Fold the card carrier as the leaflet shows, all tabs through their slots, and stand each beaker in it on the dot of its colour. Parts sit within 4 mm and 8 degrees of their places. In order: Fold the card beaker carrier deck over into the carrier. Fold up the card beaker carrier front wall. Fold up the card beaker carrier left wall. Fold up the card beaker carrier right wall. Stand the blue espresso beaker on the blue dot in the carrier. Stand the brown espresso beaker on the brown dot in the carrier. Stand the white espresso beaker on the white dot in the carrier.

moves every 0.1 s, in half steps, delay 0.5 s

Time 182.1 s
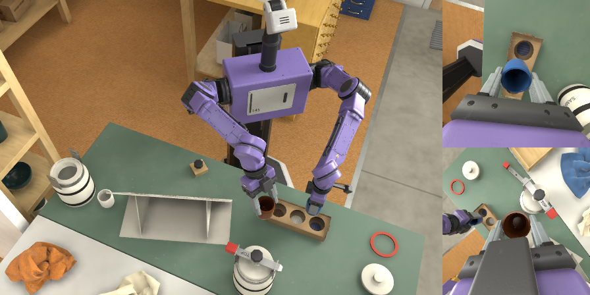C554 R533782400526590466421500439056e479757489 L587838428499600501464501407056e617773505

hold
L500512500
L500526500
L500542500
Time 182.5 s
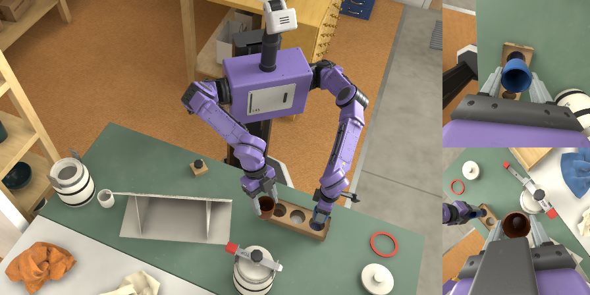C554 R533782400526590466421500439056e480757489 L590839424500600500462500407056e616777503

L500550500
L500548500
L501540502498502501500
L501532502
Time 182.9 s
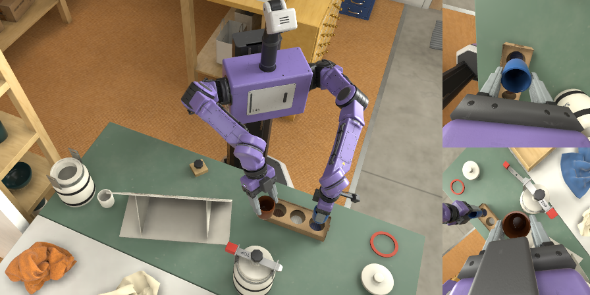C554 R533782400526590466421500439056e480757489 L590841424500600500462500407056e616777503

L501530502
L500528500
L500528500
L498526501e506512495
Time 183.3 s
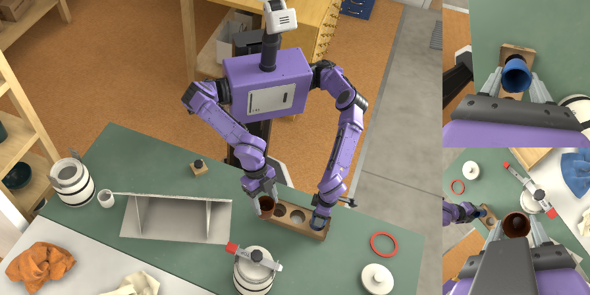C554 R533782400526590466421500439056e480757489 L590849424500600500462500408056e617780502

L498526501
L501522502
L501518502
hold
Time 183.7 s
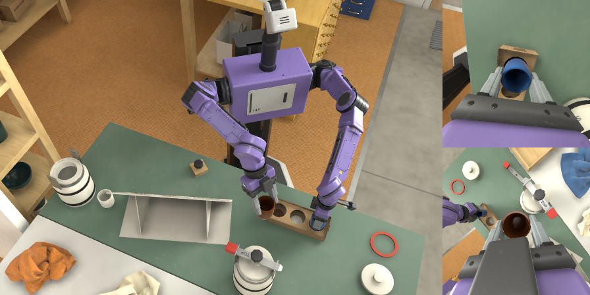C554 R533782400526590466421500439056e480757489 L590853424500600500462500408056e617781502

L498506501500500500526
hold
hold
hold
